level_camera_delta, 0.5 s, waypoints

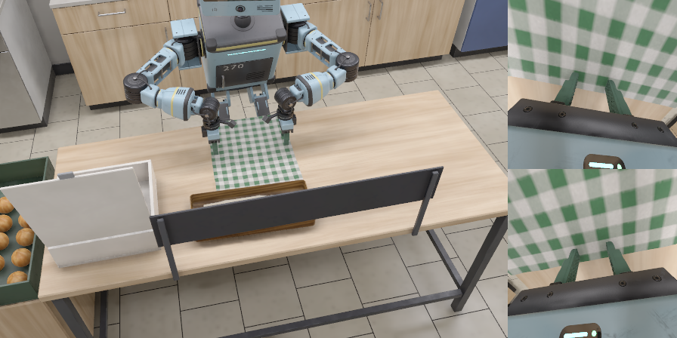R -210 1372 1479, 1 100 0, 15 0 -99, 48. L 87 1372 1528, 1 100 0, -16 0 99, 48. Base. Camera 1386, -2 71 70, 100 3 0

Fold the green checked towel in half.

R499502500500500500483 L501502500500500500489 B500500500
